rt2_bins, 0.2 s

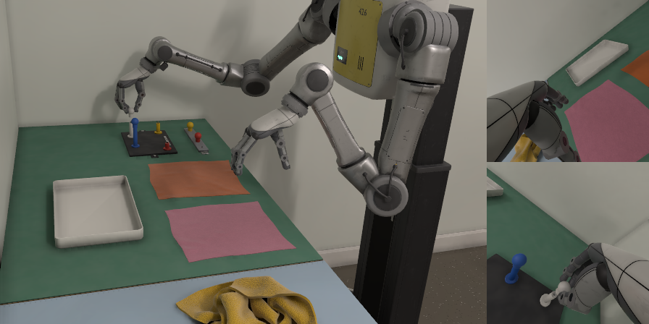R 650 -556 912, 0 0 -100, 100 1 0, 16, tips 16 34 134, 26 66 136, 6 66 135, -11 60 131. L 445 198 990, 0 0 -100, -100 0 0, 104, tips 9 10 133, 25 -112 135, 6 -113 135, -11 -113 131. Base. Camera 880 1317 1477, -31 -88 -37, -95 31 5

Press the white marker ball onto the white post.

0 128 128 128 128 128 128 253 128 128 128 128 128 128 128 128 128 128 128 128 128 128 128 128 128 128 0 128 128 128 128 128 128 128 128 128 128 128 128 128 128 128
